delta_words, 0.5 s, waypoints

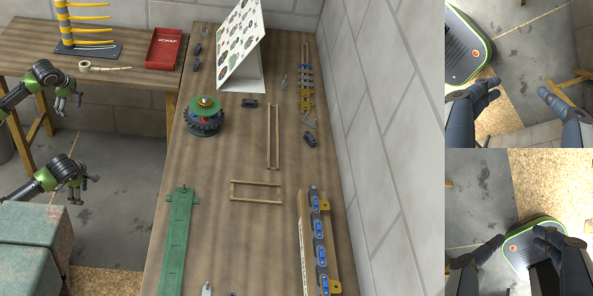R -413 1300 970, 0 100 0, -12 0 -99, 45, tips 0 -32 146, 12 30 146, -12 31 147. L -515 1207 1322, 1 100 -1, 52 0 86, 60, tips 0 39 146, 12 -38 146, -12 -38 147. Base. Camera 1894, 6 72 69, 100 -8 0

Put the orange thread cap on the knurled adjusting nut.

R right 0 open 1t500500500i500500500m500500500 L right 40 up 130 away 96 tipnear 14 ccw 5 tipright 19 open 18t500509500i500491500m500491500 B500500500
